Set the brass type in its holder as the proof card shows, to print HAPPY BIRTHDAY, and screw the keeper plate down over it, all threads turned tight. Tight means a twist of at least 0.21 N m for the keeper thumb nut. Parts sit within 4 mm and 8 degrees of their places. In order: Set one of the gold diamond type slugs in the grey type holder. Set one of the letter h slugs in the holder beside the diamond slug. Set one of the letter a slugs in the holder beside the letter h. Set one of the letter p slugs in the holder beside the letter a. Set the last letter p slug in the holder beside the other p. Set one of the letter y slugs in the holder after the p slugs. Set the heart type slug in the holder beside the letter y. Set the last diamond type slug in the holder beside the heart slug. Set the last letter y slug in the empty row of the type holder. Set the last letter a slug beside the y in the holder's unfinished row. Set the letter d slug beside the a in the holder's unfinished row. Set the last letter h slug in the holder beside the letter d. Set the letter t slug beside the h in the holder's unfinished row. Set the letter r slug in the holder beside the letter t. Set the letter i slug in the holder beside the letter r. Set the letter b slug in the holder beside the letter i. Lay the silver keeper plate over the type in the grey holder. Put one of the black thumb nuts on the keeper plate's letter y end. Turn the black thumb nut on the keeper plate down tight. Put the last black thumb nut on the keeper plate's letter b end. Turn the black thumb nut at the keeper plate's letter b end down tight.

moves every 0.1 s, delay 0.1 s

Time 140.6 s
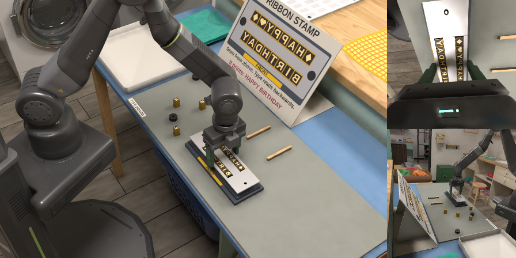C546 R521754467500600500585500553076e468620482

R499507500
R499506500
R499504500
R499502500
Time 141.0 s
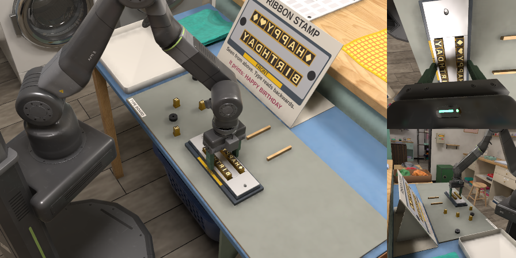C546 R521757467500600500585500553076e470622483

R499501500
hold
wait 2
R499500501500500499512
hold
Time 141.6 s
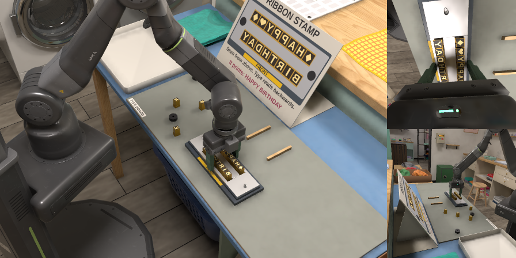C546 R521758467500600500585500553076e471622483

R499499500
hold
hold
hold
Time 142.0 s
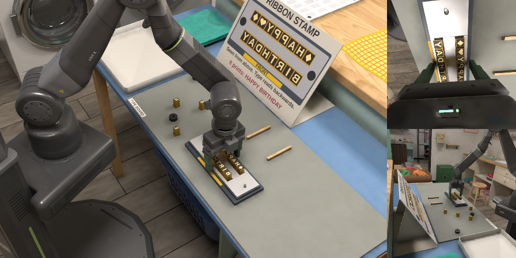C546 R521758467500600500585500553088e471622483

R499497500
R499493500
R499487500
R499481500
R497481503500498500460
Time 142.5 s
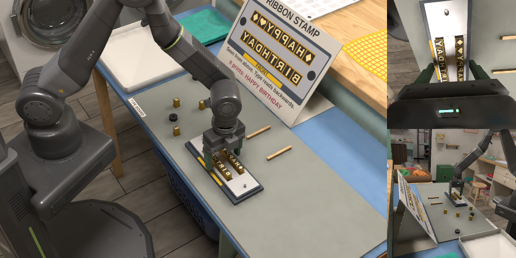C546 R521755467501600500585500553088e469621482

R493489508500494500460
R486496518500488501460
R479498529500480500500
R471499538500473500472
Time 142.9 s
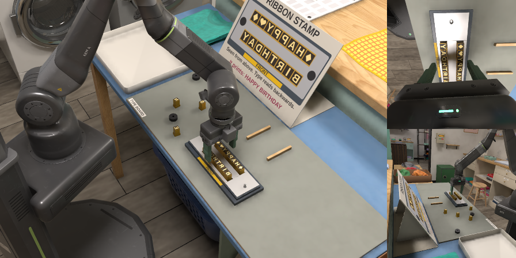C546 R518750471500600500579500561066e464617484

R466500544500469500500
R465500547500467500500
R464499548501467500500
R464499548501467501500
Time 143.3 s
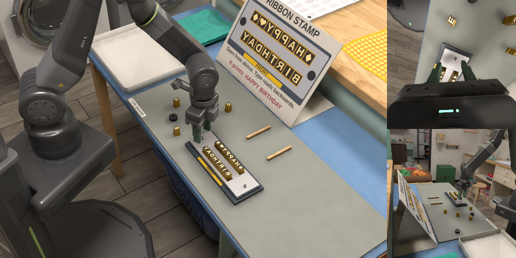C546 R504750489501600499545500589048e455613494

R464499547500467501500
R467500543500469500500
R472499537501474500500
R480500527501481501500
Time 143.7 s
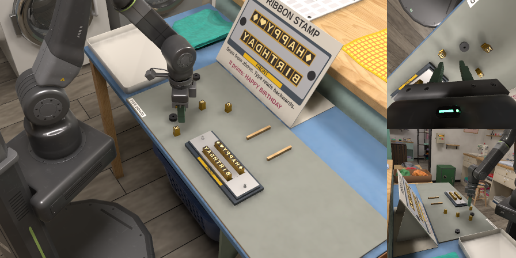C546 R489750509501600499498501600039e446609505

R488501515501489501500
R495506507501496500500
R498513502
R499516500500500500500
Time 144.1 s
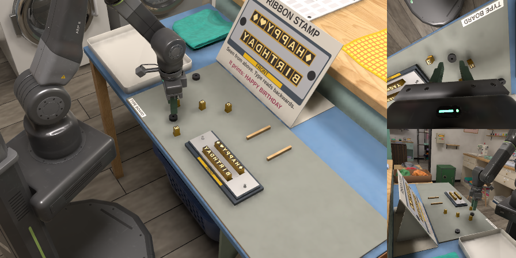C546 R483751517500600500479500598038e443609509

R500513500
R500507500
R499502500
hold
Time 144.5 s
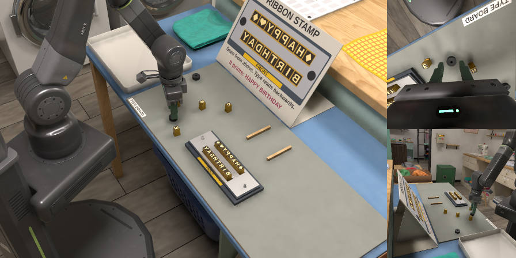C546 R483757517500600500479500598038e447613513

hold
hold
R499506499
R499511499500499500500
R499513500
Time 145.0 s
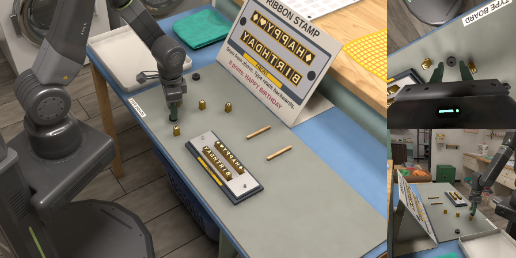C546 R483758517500600500479500598038e448613513

R499511500500500500462
R499507500
R500503500
hold
